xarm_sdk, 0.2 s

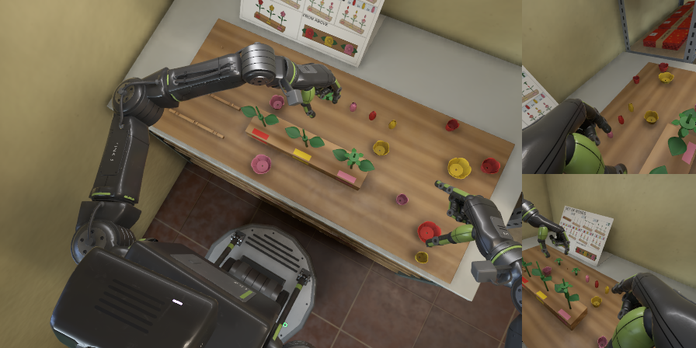R 419 -318 277, -9 53 -85, 95 30 8, 72, tips 15 -12 123, 16 105 124, 6 44 74, -10 40 66, -22 39 60. L 548 -7 209, -18 -30 -94, -87 49 1, 31, tips 15 -15 125, 15 -78 126, 6 -44 74, -9 -40 66, -21 -39 60. Base. Camera 231 -142 1017, 12 22 -97, 49 -86 -14
right.set_servo_cartesian([419.3, -317.7, 277.0, 174.5, -31.9, 110.2])
right.set_gripper_position(636)
right.move_thumb(15.1, -12.3, 123.0)
right.move_index(15.6, 105.5, 123.8)
right.move_middle(5.9, 43.6, 74.3)
right.move_ring(-10.2, 40.5, 65.9)
right.move_little(-21.6, 39.1, 59.8)
left.set_servo_cartesian([548.0, -7.2, 209.1, 179.5, -20.7, -119.3])
left.set_gripper_position(271)
left.move_thumb(15.1, -15.3, 124.6)
left.move_index(14.9, -77.9, 125.5)
left.move_middle(6.3, -43.9, 74.2)
left.move_ring(-9.5, -40.0, 65.8)
left.move_little(-21.0, -39.3, 59.9)
base.move(0.0, 0.0, 0.0)

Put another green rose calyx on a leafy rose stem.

right.set_servo_cartesian([419.2, -317.9, 277.3, 174.5, -31.9, 110.2])
right.set_gripper_position(635)
right.move_thumb(14.9, -12.0, 123.1)
right.move_index(15.8, 105.6, 124.2)
right.move_middle(5.9, 43.6, 74.2)
right.move_ring(-10.2, 39.8, 66.0)
right.move_little(-20.8, 38.7, 59.4)
left.set_servo_cartesian([570.2, 34.0, 188.4, 179.5, -20.6, -120.4])
left.set_gripper_position(266)
left.move_thumb(15.5, -15.7, 124.6)
left.move_index(15.0, -78.0, 125.5)
left.move_middle(6.3, -43.9, 74.3)
left.move_ring(-9.5, -39.9, 65.7)
left.move_little(-20.8, -39.4, 60.0)
base.move(-0.1, 0.2, 0.0)
